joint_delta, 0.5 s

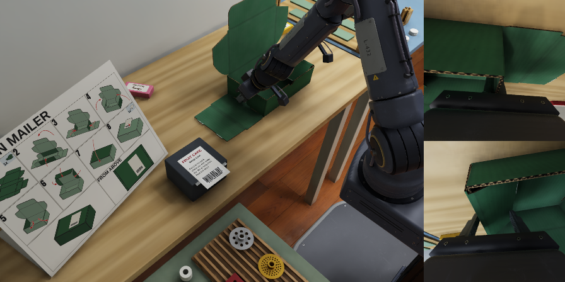R joints -40 51 -32 104 -2 8 22, 548 -66 55, 47 7 -88, 1 100 8, 68. L joints -35 53 -38 109 -44 -5 57, 551 149 22, 52 0 -85, -1 100 0, 2. Torso joints 492. Base. Camera -30 830 808, 49 -46 -74, -69 -72 0

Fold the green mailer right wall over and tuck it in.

R495541468505491475501500 L501504500500501494500498 B500500500
